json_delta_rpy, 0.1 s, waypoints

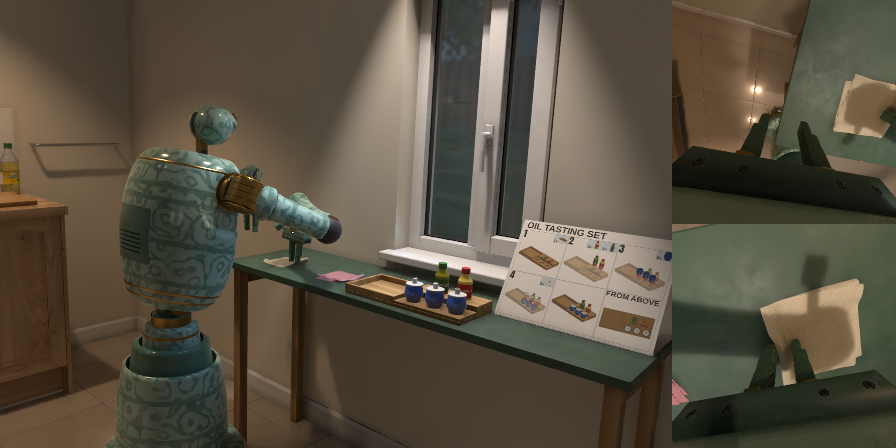R 497 -44 803, -2 8 -100, -4 100 8, 22. L 472 186 890, 0 0 -100, 0 -100 0, 40. Base. Camera -967 -1615 1314, 72 67 -17, 69 -73 3

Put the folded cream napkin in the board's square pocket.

{"right": {"position": {"x": 0.1, "y": -9.9, "z": 17.3}, "rotation": {"roll": 0.2, "pitch": -0.2, "yaw": 0.0}, "grip": 0.22}, "left": {"position": {"x": 0.0, "y": -0.1, "z": 0.0}, "rotation": {"roll": 0.4, "pitch": -0.2, "yaw": 0.1}}, "base": {"forward": 0.0, "left": 0.5, "turn_left": 0.0}}
